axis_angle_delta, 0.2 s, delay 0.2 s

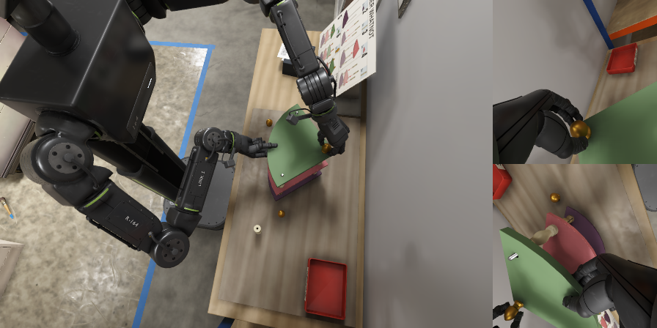R 463 -2 233, 95 31 2, 2 1 -100, 7, tips 13 30 104, 21 49 105, 5 49 105, -9 36 47, -18 35 42. L 611 4 265, -1 2 -100, -80 60 2, 20, tips 12 -24 104, 20 -56 105, 5 -56 105, -8 -34 51, -18 -33 46. Base. Camera 491 -308 941, -14 32 -94, 98 17 -8

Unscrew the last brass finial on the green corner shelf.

right position: 0.0 0.0 0.0; gripper: 0.0; thumb: 0.2 1.9 -0.7; index: -0.2 -0.9 -0.3; middle: -0.1 -0.9 -0.4; ring: 0.0 0.0 0.0; little: 0.0 0.0 0.0
left position: 0.3 -0.1 0.1; rotation: -0.01 -0.01 1.00 56.9; gripper: 0.5; thumb: 0.3 -1.1 -0.3; index: -0.2 0.5 -0.2; middle: 0.0 0.6 -0.2; ring: 0.0 0.0 -0.3; little: 0.0 -0.1 -0.2
base: 0.0 0.0 0.0
